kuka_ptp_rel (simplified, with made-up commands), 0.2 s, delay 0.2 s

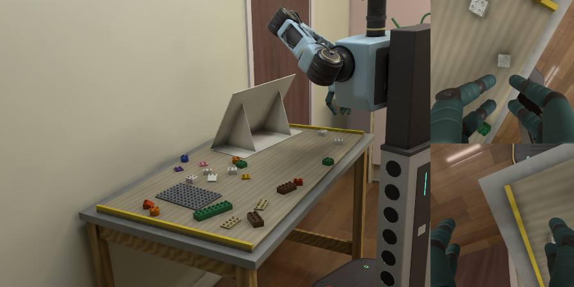R joints 68 82 -81 130 79 -82 -41, 352 -299 882, 0 0 -100, 0 100 0, 112, tips 19 -66 131, 19 66 131, -19 66 131, -19 -66 131. L joints 120 -7 -112 109 -70 56 -30, 282 -101 926, 4 -5 -100, -71 -70 1, 15, tips 19 16 131, 19 -15 131, -19 -16 131, -19 15 131. Torso joints 685. Base. Camera -945 1427 1465, 76 -56 -32, -61 -79 -7

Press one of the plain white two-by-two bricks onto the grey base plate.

R: PTP_REL {A1 0.13, A2 0.07, A3 0.11, A4 0.11, A5 0.16, A6 -0.16, A7 0.01}
L: PTP_REL {A1 -4.67, A2 -1.41, A3 -1.75, A4 -2.86, A5 -2.43, A6 0.81, A7 -1.48}
L: GRIP(15.7)
SET_torso({t1 -1.2})
